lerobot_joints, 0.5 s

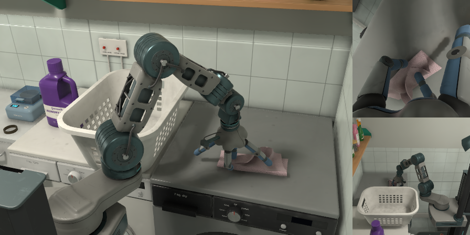R joints 26 23 20 117 -7 34 -43, 487 -342 34, 18 -5 -98, 98 -3 18, 30, tips 0 -25 158, 124 0 138, 0 25 157, -124 0 138. Torso joints 579. Camera -529 -492 811, 81 28 -51, 31 -95 -3
{"j1.pos": 26.0, "j2.pos": 23.4, "j3.pos": 19.9, "j4.pos": 116.8, "j5.pos": -7.0, "j6.pos": 34.2, "j7.pos": -43.3, "grip.pos": 19, "thumb_x.pos": 0.0, "thumb_y.pos": -24.6, "thumb_z.pos": 157.5, "index_x.pos": 124.0, "index_y.pos": 0.0, "index_z.pos": 138.2, "middle_x.pos": 0.0, "middle_y.pos": 24.7, "middle_z.pos": 157.4, "ring_x.pos": -123.8, "ring_y.pos": 0.0, "ring_z.pos": 138.0, "t1.pos": 578.7}

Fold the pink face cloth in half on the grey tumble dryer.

{"j1.pos": 25.6, "j2.pos": 23.2, "j3.pos": 21.4, "j4.pos": 117.1, "j5.pos": -6.2, "j6.pos": 32.2, "j7.pos": -43.4, "grip.pos": 19, "thumb_x.pos": 0.0, "thumb_y.pos": -25.1, "thumb_z.pos": 157.8, "index_x.pos": 124.2, "index_y.pos": 0.0, "index_z.pos": 138.4, "middle_x.pos": 0.0, "middle_y.pos": 25.2, "middle_z.pos": 157.6, "ring_x.pos": -123.7, "ring_y.pos": 0.0, "ring_z.pos": 138.1, "t1.pos": 578.7}
